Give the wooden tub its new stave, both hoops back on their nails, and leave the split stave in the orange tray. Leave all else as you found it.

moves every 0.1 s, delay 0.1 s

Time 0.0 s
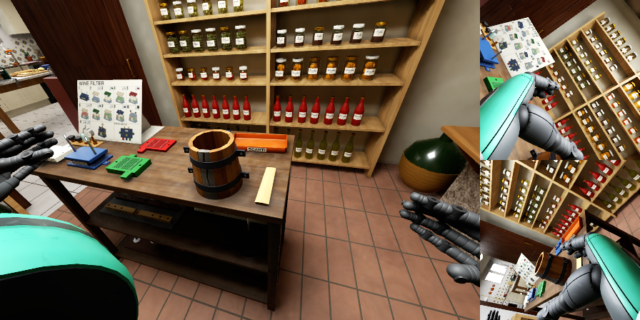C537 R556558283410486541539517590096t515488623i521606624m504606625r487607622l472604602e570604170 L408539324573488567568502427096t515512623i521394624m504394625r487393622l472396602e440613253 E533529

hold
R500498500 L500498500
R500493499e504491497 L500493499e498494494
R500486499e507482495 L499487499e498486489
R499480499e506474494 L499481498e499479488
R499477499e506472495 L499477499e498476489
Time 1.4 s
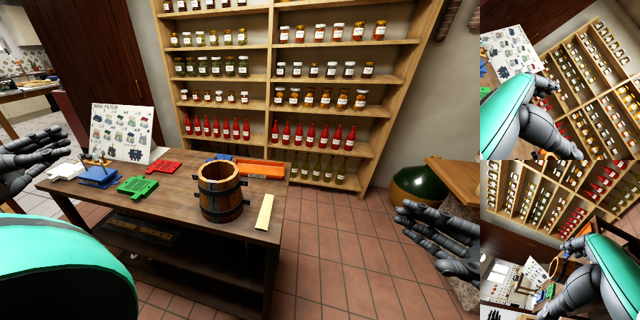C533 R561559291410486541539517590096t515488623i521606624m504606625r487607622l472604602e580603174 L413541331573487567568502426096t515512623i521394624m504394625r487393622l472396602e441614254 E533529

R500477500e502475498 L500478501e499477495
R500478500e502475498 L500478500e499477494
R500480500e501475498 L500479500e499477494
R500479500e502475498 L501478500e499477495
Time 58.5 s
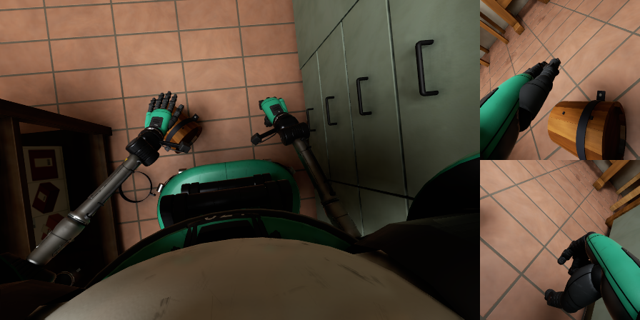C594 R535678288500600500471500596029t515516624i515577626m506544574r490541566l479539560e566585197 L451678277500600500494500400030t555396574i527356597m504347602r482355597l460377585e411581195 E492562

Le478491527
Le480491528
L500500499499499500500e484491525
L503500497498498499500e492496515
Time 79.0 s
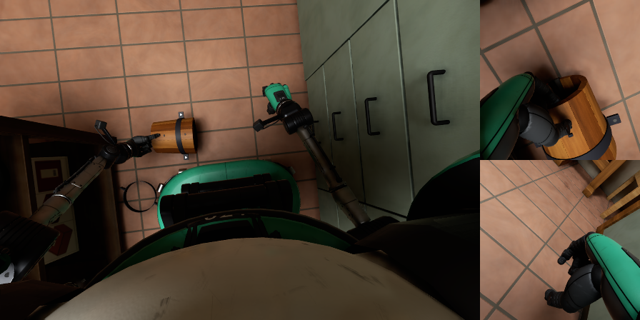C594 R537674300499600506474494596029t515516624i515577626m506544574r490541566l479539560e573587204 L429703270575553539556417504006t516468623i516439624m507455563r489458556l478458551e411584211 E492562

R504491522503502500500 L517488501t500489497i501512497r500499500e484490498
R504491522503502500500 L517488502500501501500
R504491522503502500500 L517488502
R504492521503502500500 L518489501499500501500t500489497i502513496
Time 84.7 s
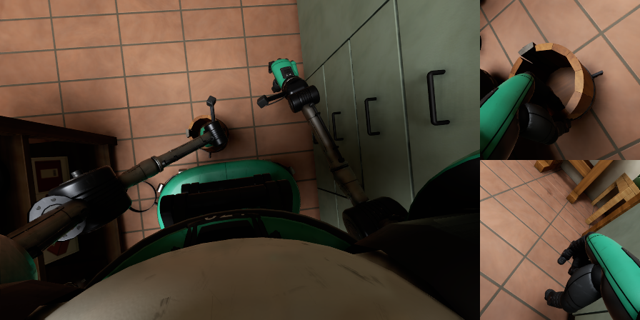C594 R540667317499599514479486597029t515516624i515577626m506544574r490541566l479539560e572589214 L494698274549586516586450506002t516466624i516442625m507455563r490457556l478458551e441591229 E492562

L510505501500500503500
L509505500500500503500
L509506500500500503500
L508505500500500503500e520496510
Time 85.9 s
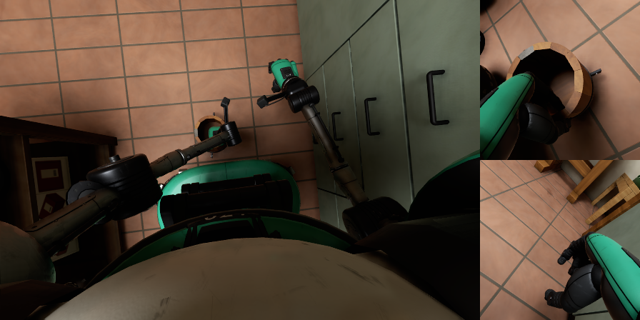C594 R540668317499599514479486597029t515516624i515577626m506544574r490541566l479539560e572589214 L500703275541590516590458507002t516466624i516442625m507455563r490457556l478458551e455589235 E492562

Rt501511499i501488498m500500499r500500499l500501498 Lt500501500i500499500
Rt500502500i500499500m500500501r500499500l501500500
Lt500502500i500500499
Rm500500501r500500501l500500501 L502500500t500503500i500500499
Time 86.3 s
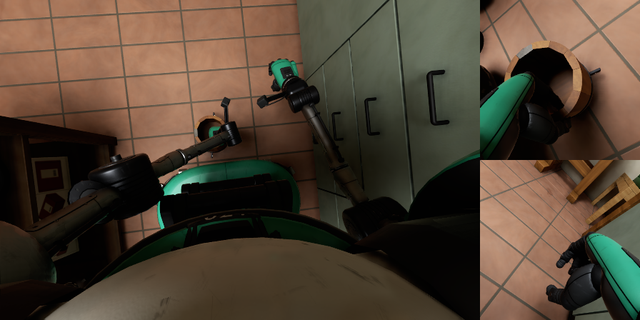C594 R540668317499599514479486597020t515522624i516570625m507544574r490540565l479539559e572589214 L500703275541590516590457506005t516466624i516438625m507455563r490457556l478458551e456589235 E492562

Lt500505500i500498500
Lt500510500i500490500m500500502r500502503l501502502
Lt500511500i500487500m500501507r500501503l500501503
Li499488500m500500506r500502507l501502505
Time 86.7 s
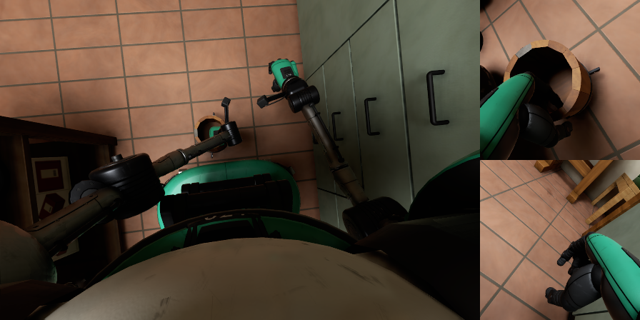C594 R540668317499599514479486597025t515519624i515574626m506544575r490540566l478539560e572589214 L501703275542590515590457506015t516474624i516432625m507456564r490458557l478459552e457589235 E492562

Lt499505500i499495500m500500506r500501507l500501503
Li500500501m500500505l500500502
Lr500500505l500500502
L500498499m500500503r500500506
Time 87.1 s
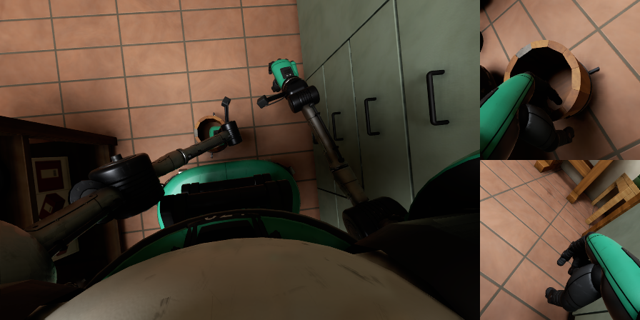C594 R540668317499599514479486597025t515519624i515574626m506544575r490540566l478539560e572589214 L501703275542590515590457506025t515480624i515424625m507456572r490460564l478460556e457589236 E492562

L499494499i500501500r500500506
L497486498l501500502
L496476499r500500499
L495470500
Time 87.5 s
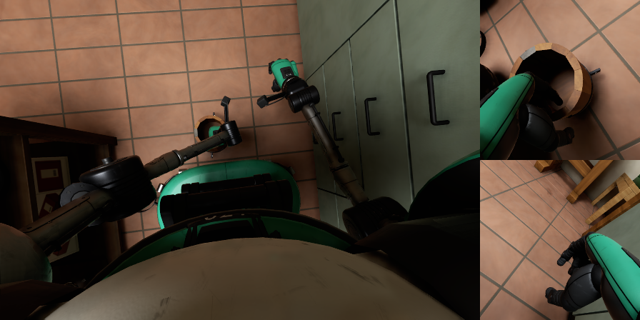C594 R540668317499599514479486597025t515519624i515574626m506544575r490540566l478539560e572589214 L500699275542590515590457506025t515481624i515425626m507456574r490460570l479460559e452590234 E492562

L495468500500501500500l500501501
L492471502499504500500r500500498e470499500
L488475505499509501500
L483481509499514502500
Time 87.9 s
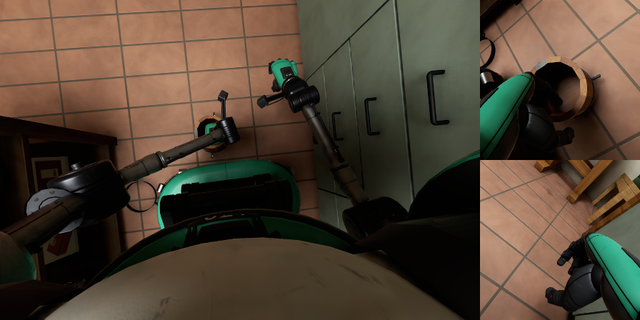C594 R540667317499599514479486597025t515519624i515574626m506544575r490540566l478539560e572589214 L497687275542590513590457503025t515481624i515425626m507456574r490460567l479461560e440590232 E492562

L480485511499518503500
L479487512498519503500
L478487513498520503500
L478487513499520503500e475489512
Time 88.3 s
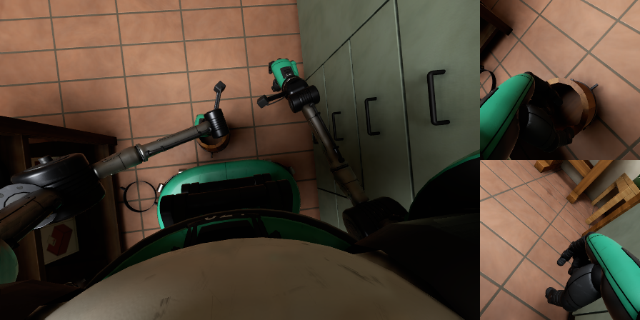C594 R540667317499599514479486597025t515519624i515574626m506544575r490540566l478539560e573589214 L489681279540591502590461482025t515481624i515425626m507456574r490460566l478461560e430588235 E492562

L479488513499520503500
L480488512499520503500
L481489511499520503500
L482491510499520503500
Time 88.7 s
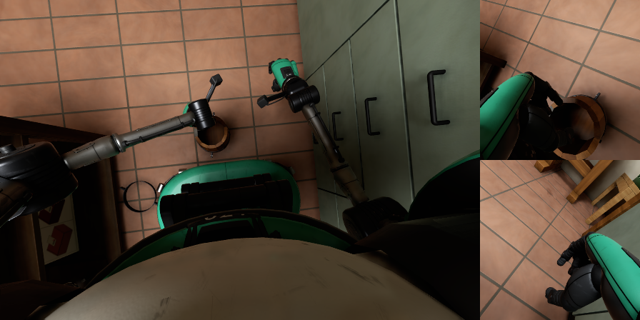C594 R540667317499599514479486597025t515519624i515574626m506544575r490540566l478539560e573589214 L481676284535593490583464457025t515481624i515425626m507456574r490460566l478461560e420584239 E492562

L483492510499520503500
L484493509500520503500e484488509
L486493507500520503500e485488509
L487495507500520503500e487489507
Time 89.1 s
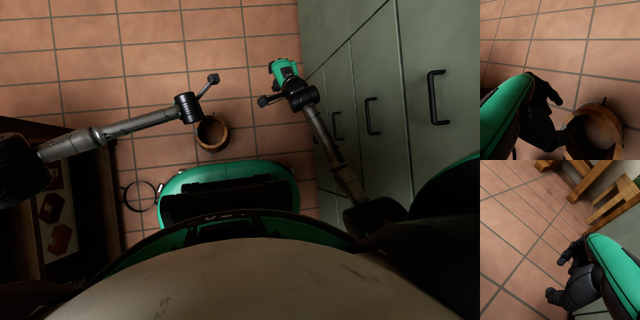C594 R540667317499599514479486597025t515519624i515574626m506544575r490540566l478539560e573589214 L474673287527594480569467436025t515481624i515425626m507456574r490460566l478461560e414579242 E492562

L488496506501520503500e488490505
L488497505501520503500e489490505
L489497505501520503500e489490505
L490497505501520503500
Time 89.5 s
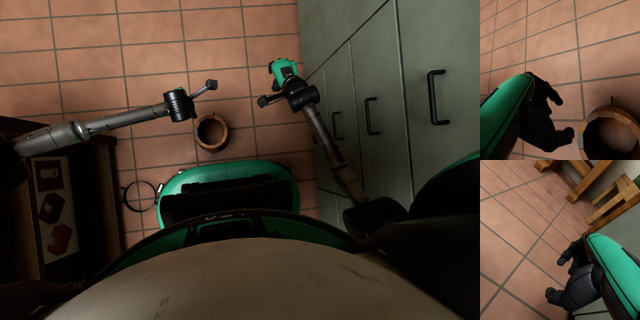C594 R540667317499599514479486597025t515519624i515574626m506544575r490540566l478539560e573589214 L469672289516595475550470419025t515481624i515425626m507456574r490460566l478461560e409575245 E492562

L490498503501520503500
L490498504501520502500
L491499503502520502500
L492498503502520502500
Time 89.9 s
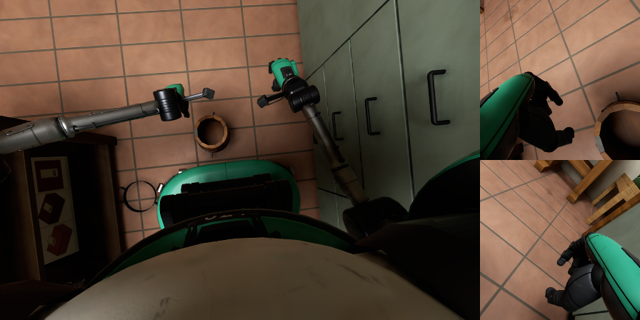C594 R540667317499599514479486597025t515519624i515574626m506544575r490540566l478539560e573589213 L464671291505596474526473407025t515481624i515425626m507456574r490460566l478461560e405571246 E492562

L493499501502520503500e492490504
L493499501502520502500e493490505
L495500500502520502500
L495500500502520502500
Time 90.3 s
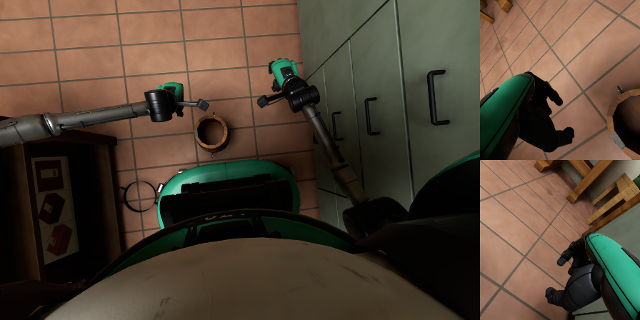C594 R540667317499599514479486597025t515519624i515574626m506544575r490540566l478539560e573589214 L461671291495597477499477403025t515481624i515425626m507456574r490460566l478461560e401568248 E492562

L496500499503520502500
L497500499503520501500
L498501497503520501500
L498502497503520501500
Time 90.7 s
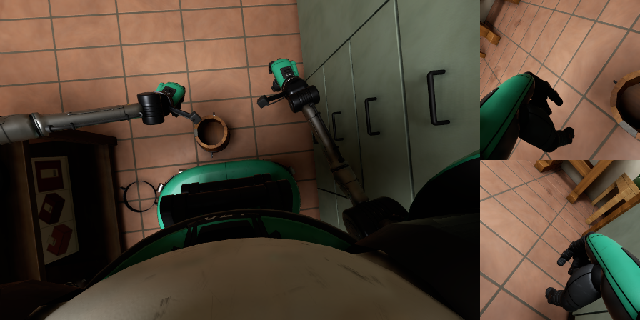C594 R540667317499599514479486597025t515519624i515574626m506544575r490540566l478539560e573589214 L459671291487598483473480406025t515481624i515425626m507456574r490460566l478461560e399565248 E492562

L498502497503520501500e496492505
L499502497502520500500
L500502497502520500500
L500503495503520500500
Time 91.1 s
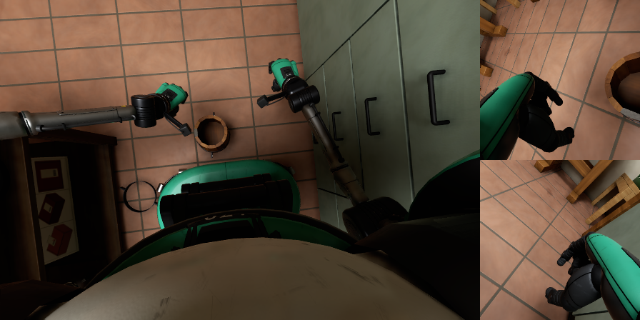C594 R540667317499599514479486597025t515519624i515574626m506544575r490540566l478539560e572589214 L459672290482598492447483417025t515481624i515425626m507456574r490460566l478461560e397562249 E492562

L501503496503520500500
L501504495503520500500
L503503495503520499500
L503504494503520499500
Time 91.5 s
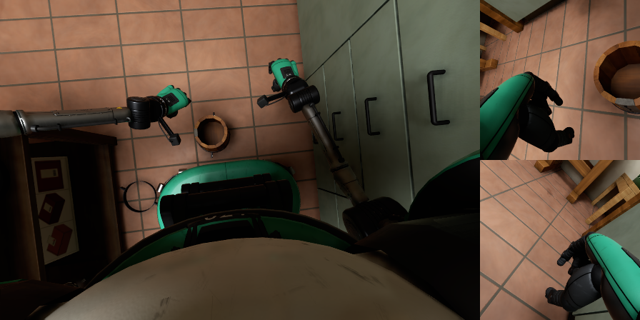C594 R540667317499599514479486597025t515519624i515574626m506544575r490540566l478539560e572589214 L459674289481598501426487434025t515481624i515425626m507456574r490460566l478461560e397561250 E492562

L503505494503520499500
L504506494502520499500
L505506493502520498500
R499500498500499500500 L506506494502520498500
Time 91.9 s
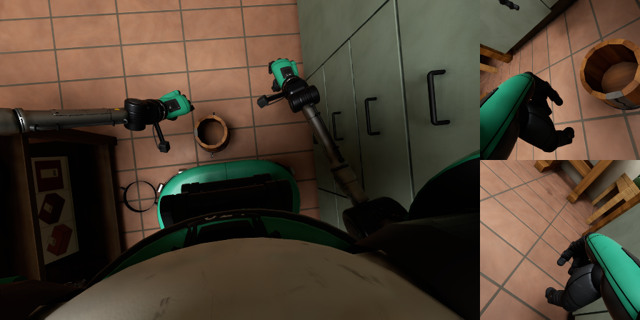C594 R540667317499599514479486597025t515519624i515574626m506544575r490540566l478539560e573589214 L461676287484598510410490457025t515481624i515425626m507456574r490460566l478461560e397560252 E492562

R498501495499497500500 L507507493502520498500
R495502488498493500500 L507507494503520498500
R493504482498489500500 L507507493503520498500
R491505476498485500500 L506507492502520498500
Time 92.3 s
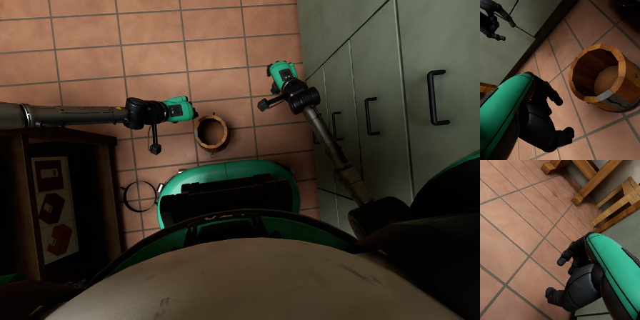C594 R539668314499599512472488595025t515519624i515574626m506544575r490540566l478539560e575588214 L464679284491598518402494484025t515481624i515425626m507456574r490460566l478461560e400560255 E492562

R490506474497483500500 L507506493502520498500
R490506473496483500500 L506507493502520498500
R490505473496483500500 L507507493502520498500
R490505473497484500500 L506507493502519498500
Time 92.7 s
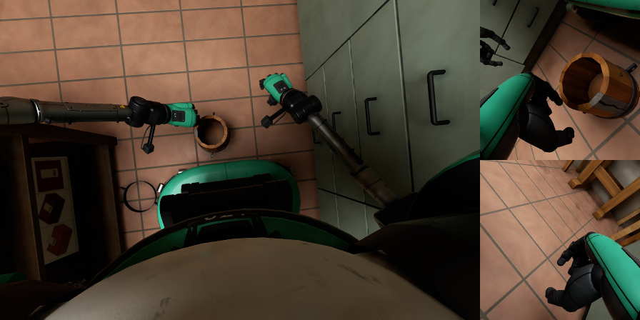C594 R534670303497600508452492587025t515519624i515574626m507544575r490540566l478539560e587584216 L467682281500597523401497512025t515481624i515425626m507456574r490460566l478461560e403561257 E492562

R500500500500500500500 L499498501500497500500
hold
L497496503499492501500
hold
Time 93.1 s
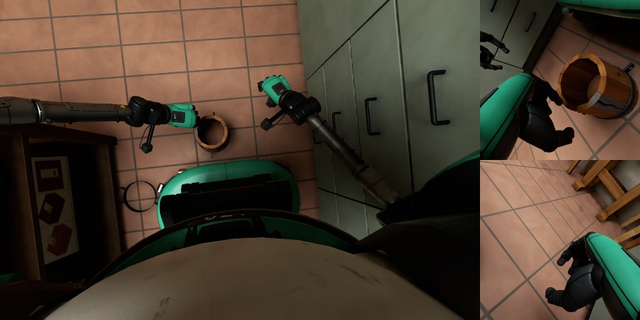C594 R534670303497600508451491587025t515519624i515574626m507544575r490540566l479539560e588584216 L467682281500597523401497513025t515481624i515425626m507456574r490460566l478461560e404562257 E492562

hold
hold
Re491503494 L500500500
Re482506487
R499500500e475507484
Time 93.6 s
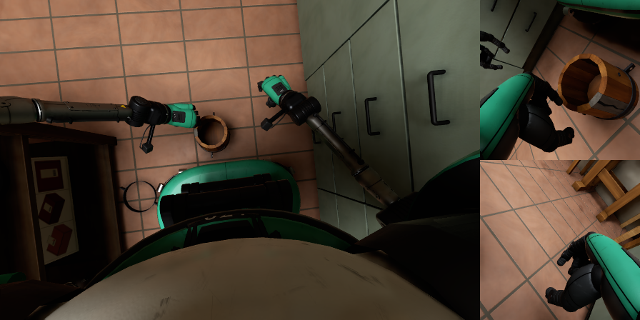C594 R534670303497600508451492587025t515519624i515574626m507544575r490540566l479539560e587584215 L467682281500597523401497512025t515481624i515425626m507456574r490460566l478461560e404562258 E492562

R500499501e473507484
R500499501e470506485
Re468506486
Re472504489
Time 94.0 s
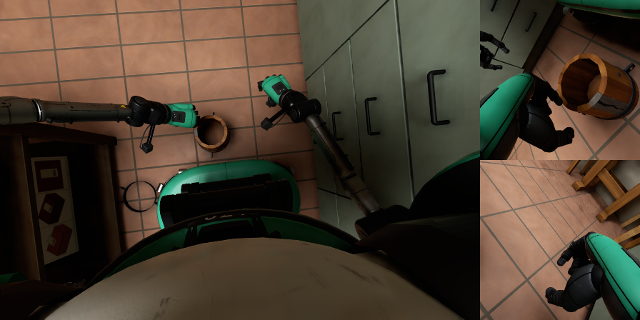C594 R534670303497600508451492587025t515519624i515574626m507544575r490540566l479539560e576587209 L467682281500597523401497512025t515481624i515425626m507456574r490460566l478461560e404562258 E492562

R500500500500500500500
R500499501
hold
hold
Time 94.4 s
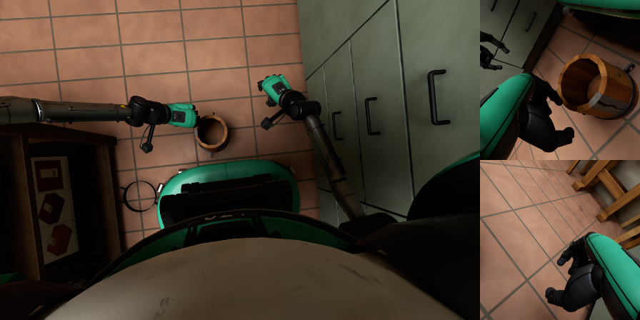C594 R534670303497600508451492587025t515519624i515574626m507544575r490540566l479539560e570588206 L467682281500597523401497512025t515481624i515425626m507456574r490460566l478461560e404562258 E492562

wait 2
Le498502495
Le497504493
Le497504492
L500500499e497504492
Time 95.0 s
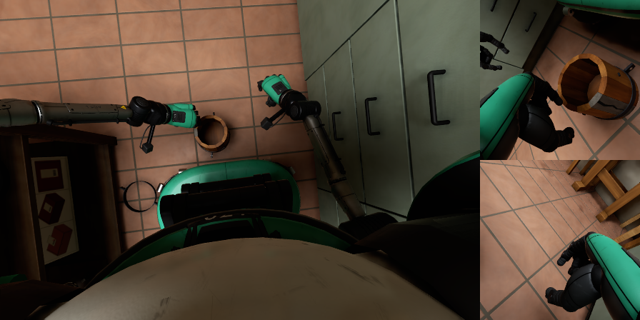C594 R534670303497600508451492587025t515519624i515574626m507544575r490540566l479539560e569588206 L467682281500597523401497512025t515481624i515425626m507456574r490460566l478461560e403562256 E492562

Le497505490
Le496506489
Le496507488
Le496508486
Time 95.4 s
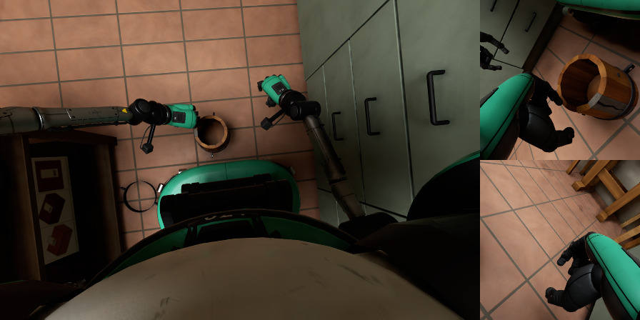C594 R534671303497600508451492587025t515519624i515574626m507544575r490540566l479539560e570588207 L467682282500597523401497512025t515481624i515425626m507456574r490460566l478461560e402564253 E492562

Le497509484
L500500499e497511481
Le498512478
Le500514476
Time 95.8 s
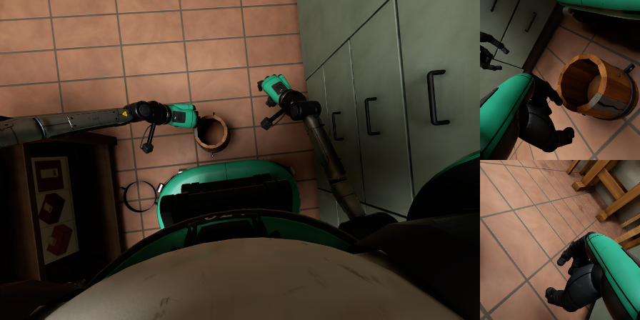C594 R534670303497600508451492587025t515519624i515574626m507544575r490540566l479539560e570588207 L467682282500597523401497512025t515481624i515425626m507456574r490460566l478461560e401568246 E492562

L500499500500500500500e502514474
L500500498e504515473
Le506515473
L501500499e509516474
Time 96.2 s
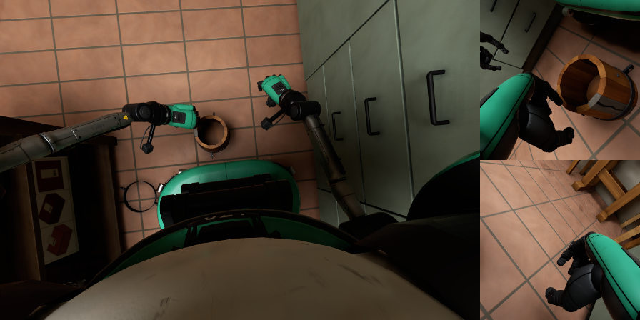C594 R534671303497600508451492587025t515519624i515574626m507544575r490540566l479539560e570588207 L467682281500597523401497512025t515481624i515425626m507456574r490460566l478461560e401574236 E492562

Le511516474
L501500500500500500500e514516474
L501500500e517516474
Le521516474
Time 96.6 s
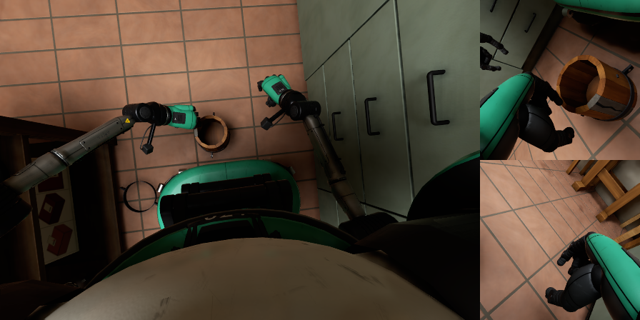C594 R534671303497600508451492587025t515519624i515574626m507544575r490540566l479539560e570588207 L467682281500597523401497512025t515481624i515425626m507456574r490460566l478461560e405580225 E492562

L501499499e523515475
Le517510484
hold
L500500501
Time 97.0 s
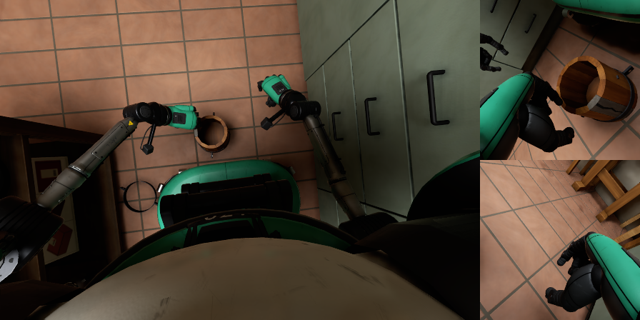C594 R534671303497600508451492587025t515519624i515574626m507544575r490540566l479539560e569588207 L467682281500597523401497512025t515481624i515425626m507456574r490460566l478461560e413585216 E492562

hold
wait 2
B499499507
B498498523
B497496541
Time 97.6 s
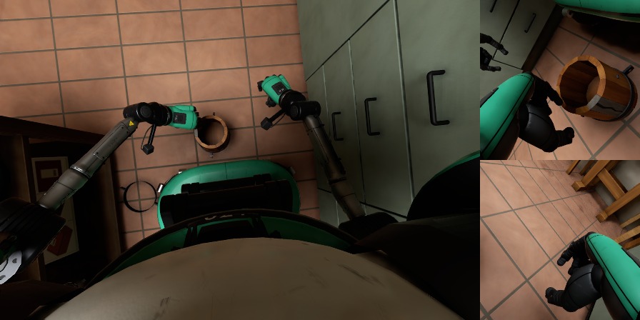C594 R534671303497600508451492587025t515519624i515574626m507544575r490540566l479539560e570588207 L467682282500597523401497512025t515481624i515425626m507456574r490460566l478461560e413585216 E492562

B496494553
B495494554
B496495546
B498497529
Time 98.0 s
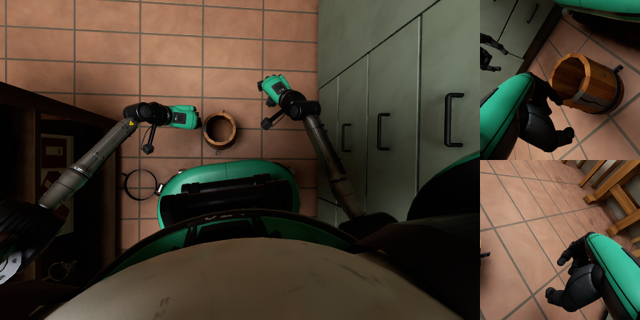C594 R534671303497600508451492587025t515519624i515574626m507544575r490540566l479539560e569588207 L467682281500597523401497512025t515481624i515425626m507456574r490460566l478461560e413585216 E492562

hold
hold
hold
hold
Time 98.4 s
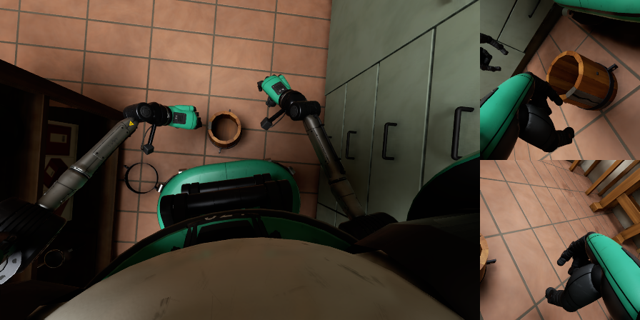C594 R534671303497600508451492587025t515519624i515574626m507544575r490540566l479539560e569588207 L467682281500597523401497512025t515481624i515425626m507456574r490460566l478461560e413585216 E492562

R499503502 L502500499499499500500
R498508504e502502508 L504501499498497500500
R495515507e500504515 L507503497495495499500
R493521510 L509504496494493499500
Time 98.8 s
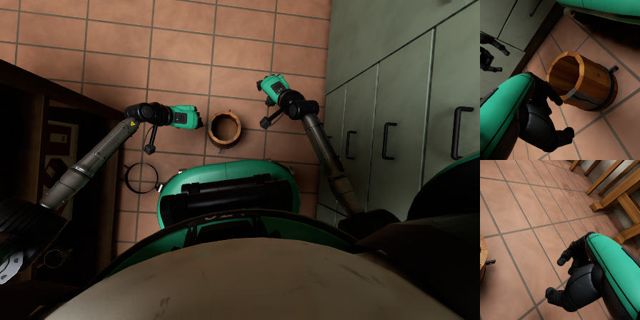C594 R533673304497600508451492587025t515519624i515574626m507544575r490540566l479539560e570589208 L468682281499598521400497509025t515481624i515425626m507456574r490460566l478461560e414586216 E492562

R492525513 L511505496493491499500
R491527513 L512505496492491499500
R492526512500499500500 L513505496492491499500
R491523510500497500500 L512505496492491499500
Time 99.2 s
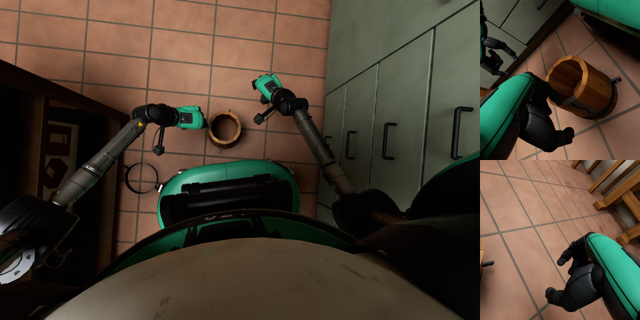C594 R529683309496600507451492587025t515519624i515574626m507544575r490540566l479539560e568591218 L472684279499599511400500498025t515481624i515425626m507456574r490460566l478461560e417587217 E492562

R492516505500493499500 L512505495492490499500
R492510500500488499500 L512505496492490499500
R492504495500484499500 L512505495492491499500
R494502493500482498500 L512505496492491499500
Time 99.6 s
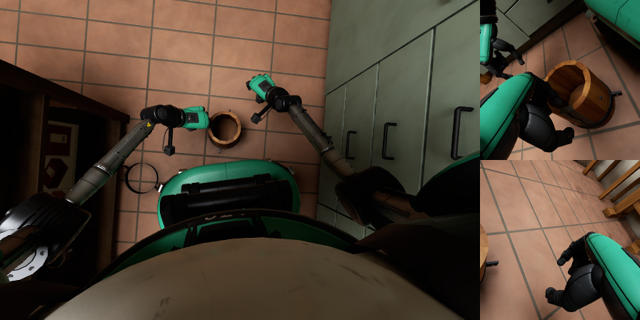C594 R526689311497600507441492580025t515519624i515574626m507544575r490540566l479539560e570591228 L477687277500600499401500484025t515481624i515425626m507456574r490460566l478461560e422589217 E492562

R493501491500481499500 L512505496492491499500
R493501491500481499500 L511504496493492499500
R494500491500481499500 L508503497495494499500
R493499490500481499500 L504502498497496500500
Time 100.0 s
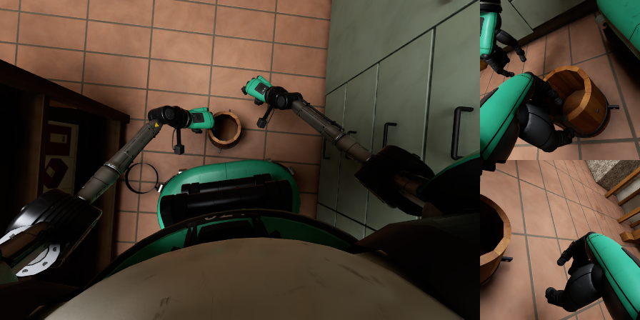C594 R523690308498600507422494562025t515519624i515574626m507544575r490540566l479539560e579588238 L482689275503599488404499473025t515481624i515425626m507456574r490460566l478461560e426590219 E492562

R493499489499481499500 L502501499498498500500
R492499488499480499500
R492499487500480499500
R493499485500481499500
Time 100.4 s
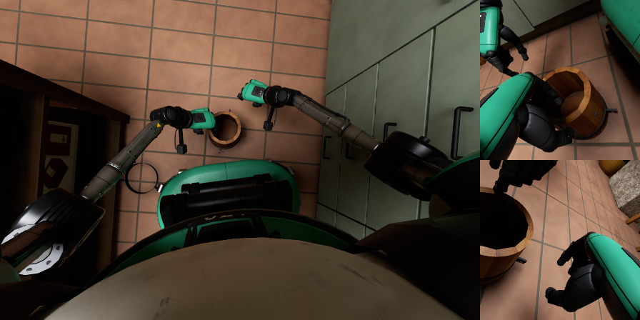C594 R520690304498600506408496539025t515519624i515574626m507544575r490540566l479539560e582586245 L483689274503599486404499471025t515481624i515425626m507456574r490460566l478461560e427590219 E492562

R493499483500481499500
R493499482499481498500
R493499481499481498500
R494499480500481499500
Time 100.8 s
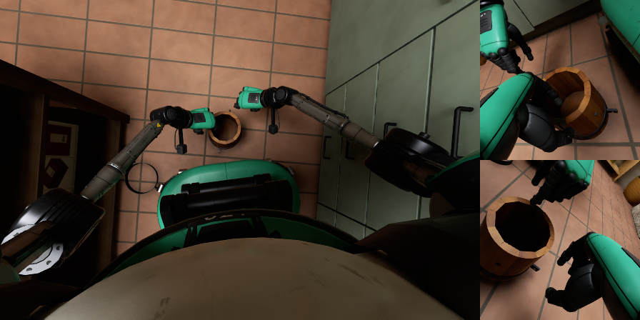C594 R517690297499600506401498513025t515519624i515574626m507544575r490540566l479539560e582585246 L483689274503599486404499471025t515481624i515425626m507456574r490460566l478461560e427590219 E492562

R494499479500481499500
R494498480500481499500
R494498481500482498500
R495499483499483498500
